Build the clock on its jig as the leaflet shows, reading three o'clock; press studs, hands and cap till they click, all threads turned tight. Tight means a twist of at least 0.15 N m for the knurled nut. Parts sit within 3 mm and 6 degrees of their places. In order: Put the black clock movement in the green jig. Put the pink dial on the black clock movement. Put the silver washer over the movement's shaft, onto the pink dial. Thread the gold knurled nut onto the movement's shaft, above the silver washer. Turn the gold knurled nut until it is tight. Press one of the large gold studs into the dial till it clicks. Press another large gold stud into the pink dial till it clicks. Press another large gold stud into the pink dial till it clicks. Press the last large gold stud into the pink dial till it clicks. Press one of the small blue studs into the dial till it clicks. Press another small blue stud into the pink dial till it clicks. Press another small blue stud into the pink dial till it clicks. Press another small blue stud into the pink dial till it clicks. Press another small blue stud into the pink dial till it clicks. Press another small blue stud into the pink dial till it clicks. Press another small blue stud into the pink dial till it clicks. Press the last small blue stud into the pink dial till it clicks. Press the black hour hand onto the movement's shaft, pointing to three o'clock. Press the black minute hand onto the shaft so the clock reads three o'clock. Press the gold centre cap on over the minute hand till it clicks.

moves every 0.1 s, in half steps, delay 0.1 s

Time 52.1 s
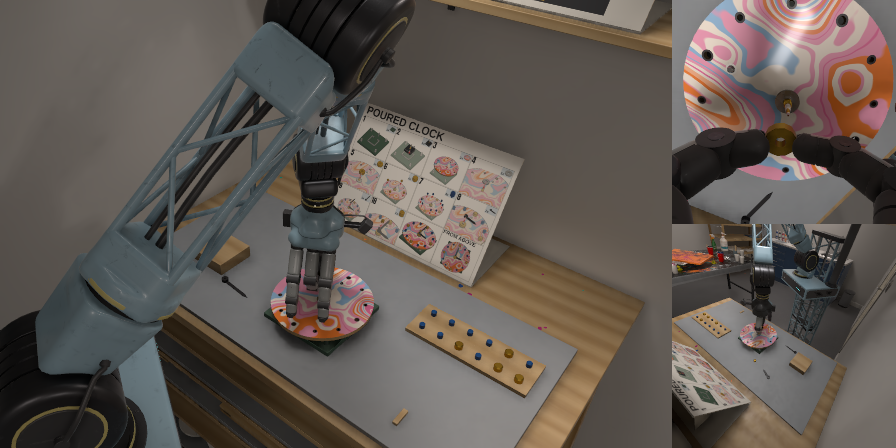C536 R497702479500600499483499401016t500477659i530595676m500516661r470595676e502547402

R508512496
hold
hold
hold
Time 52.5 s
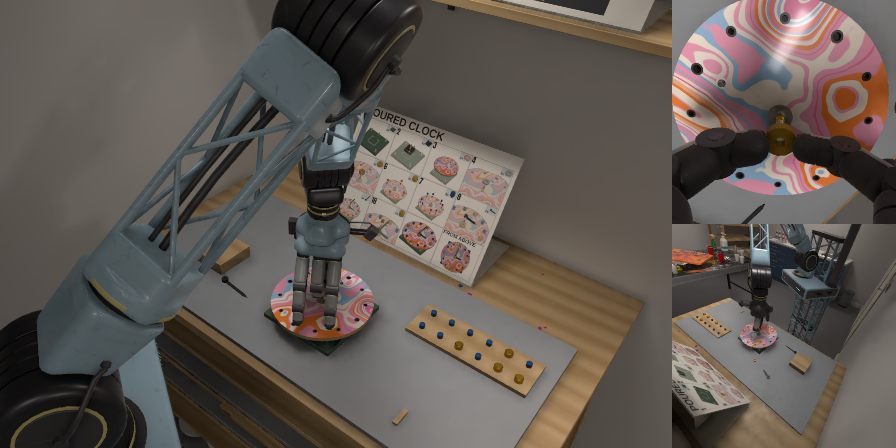C536 R498704478500600499484499401016t500477659i530595676m500516661r470595676e504549402

hold
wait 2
R497498501
hold
hold
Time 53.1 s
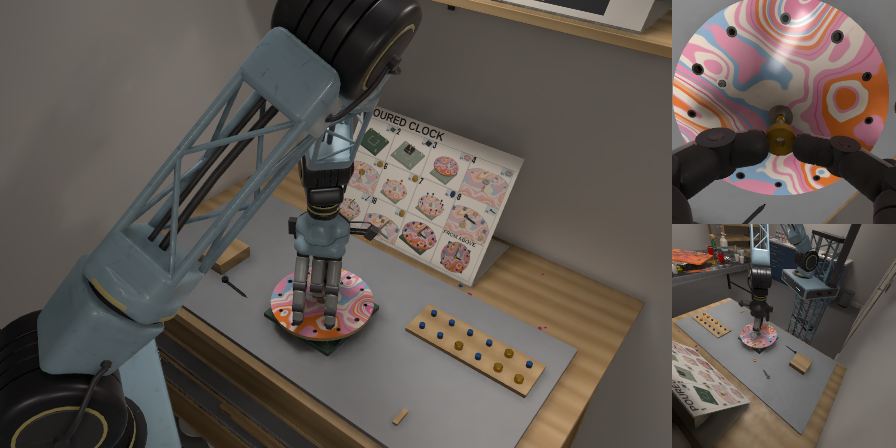C536 R498704478500600499484499401016t500477659i530595676m500516661r470595676e504548402

hold
R503506499
R503512499
R503516499
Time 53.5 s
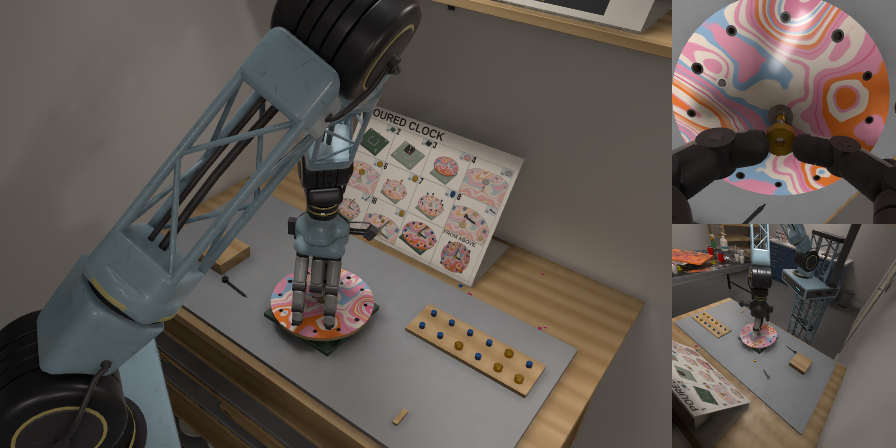C536 R498705478500600499484499401016t500477659i530595676m500516661r470595676e504549402

R501518498
R499518497
R498518499
R499514502497498501500
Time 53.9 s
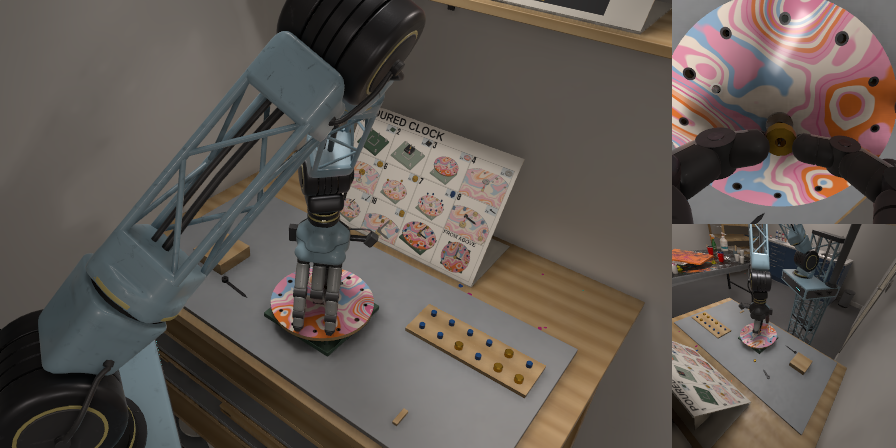C536 R499709478500600499484499401016t500477659i530595676m500516661r470595676e505551404

R499510502494498501500
R502506501494500501500
R500506500
R500506500496500499500
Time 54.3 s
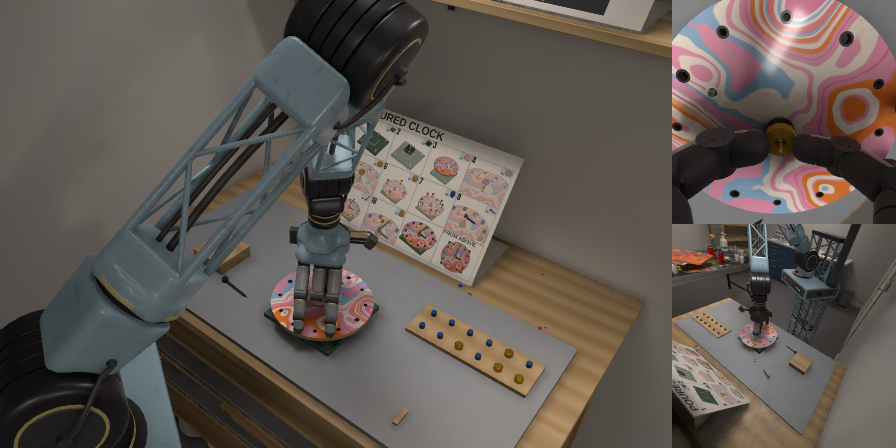C536 R499711478499600496485496401016t500477659i530595676m500516661r470595676e507553406

R500506500494500501500
hold
hold
R500502500500526500500
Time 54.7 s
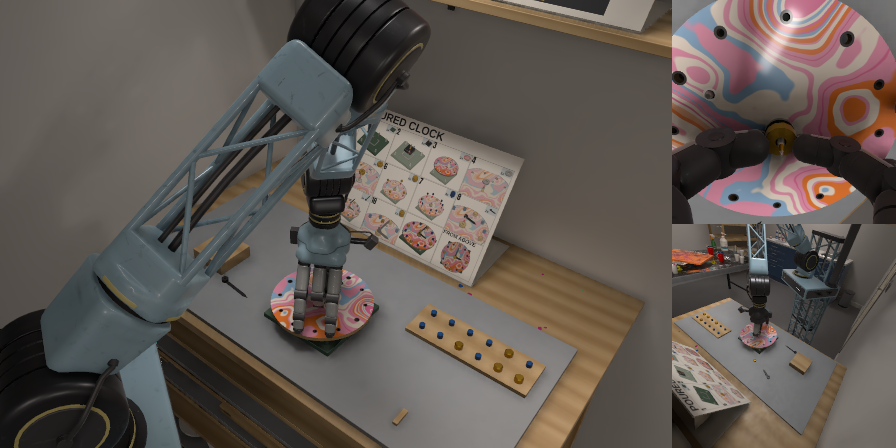C536 R498711478499600493485493401016t500477658i530595676m500516661r470595676e508555408

R500502500500554500500
R498502499500582500500
R500502500500602500500
R500502500500612500500e457476524
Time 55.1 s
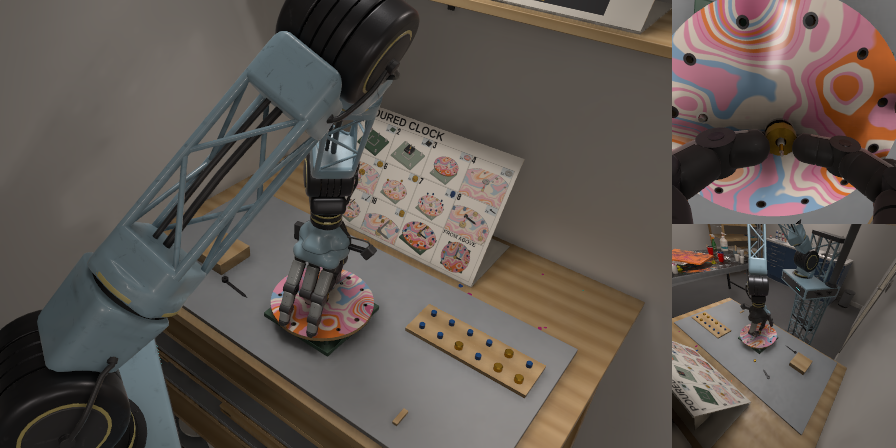C536 R498711478496600495445493417016t500477658i530595676m500516661r470595676e505553409

R500502500500614500500
R500502500499614502500
R500502500499614502500
R502502501499614502500
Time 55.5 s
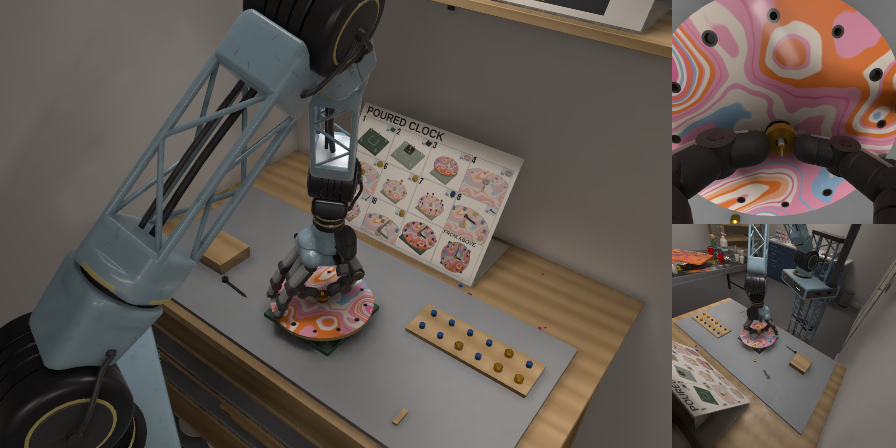C536 R498712479493600499402493483016t500477658i530595676m500517661r470595676e496548413

R502502501500614500500
R502502501500614500500
R502502501500614500500
R502502501500614500500
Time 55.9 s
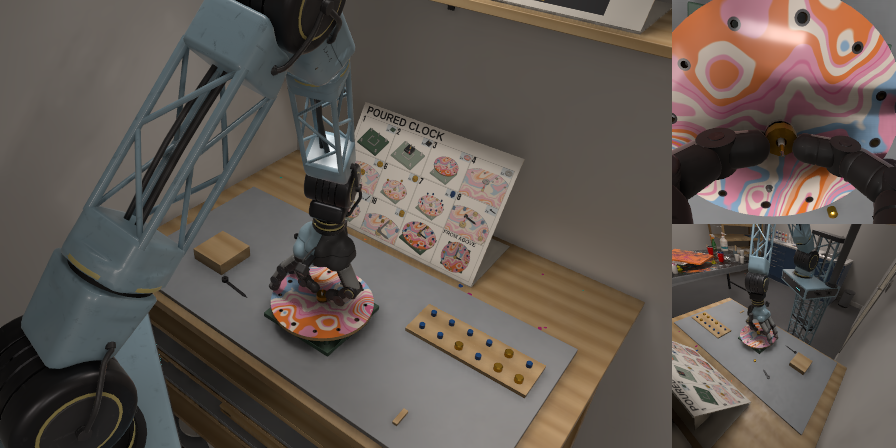C536 R498712479494600504421493561016t500477658i530595676m500517661r470595676e487544418

R503500499500614500500e435488536
R501500498500612500500
R501502498500612500500
R501502498501612498500
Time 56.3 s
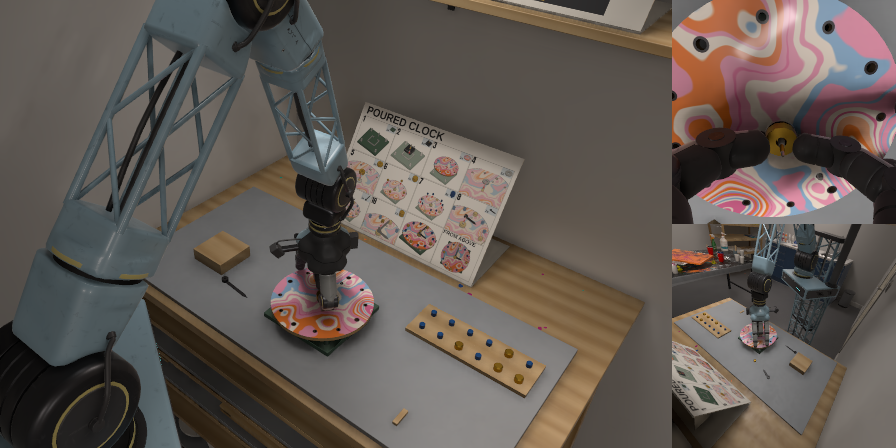C536 R498712479499600507490493599016t500477658i530595676m500517661r470595676e474541425

R501502498501612498500
R501502498500612500500
R501502498500612500500t500507497m500486492
R500502500498610499500
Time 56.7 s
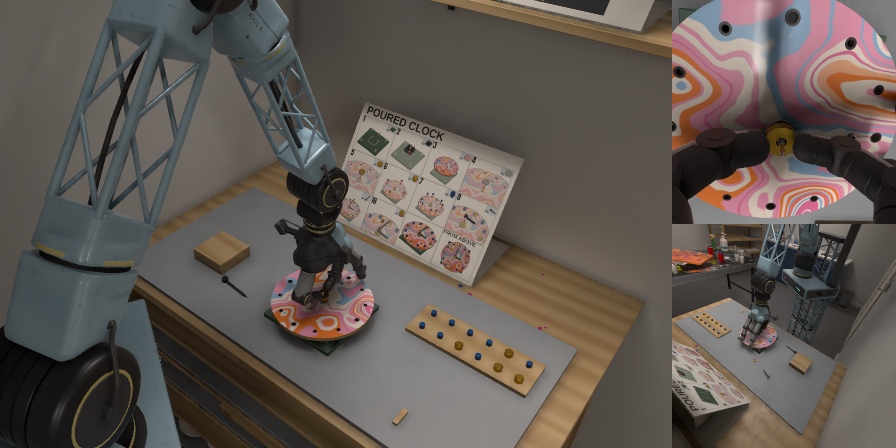C536 R499712479504600506566493575016t500477658i530595676m500517661r470595676e461541432

R498502499499608497500e414520553
R498502499501608498500
R498502499501608498500
R500502500498606499500
